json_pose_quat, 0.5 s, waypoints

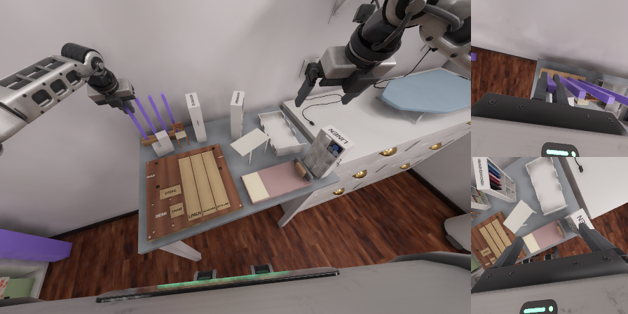R 436 -250 317, 34 0 -94, 0 -100 0, 110. L 639 346 179, 35 10 -93, 25 -97 -1, 11. Base. Head -5 53. Camera 114 -7 540, 60 -5 -80, -9 -100 0
{"right": {"position": [0.436, -0.250, 0.317], "rotation": [0.000, 0.985, -0.001, 0.174], "gripper": 0.110}, "left": {"position": [0.639, 0.346, 0.179], "rotation": [0.026, -0.975, -0.124, -0.180], "gripper": 0.011}, "base": [0.000, 0.000, 0.000], "head": [-0.088, 0.926]}

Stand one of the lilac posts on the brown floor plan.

{"right": {"rotation": [-0.002, 0.985, 0.001, 0.174]}, "left": {"position": [0.620, 0.341, 0.231], "rotation": [0.022, -0.975, -0.125, -0.180], "gripper": 0.000}, "head": [-0.086, 0.925]}
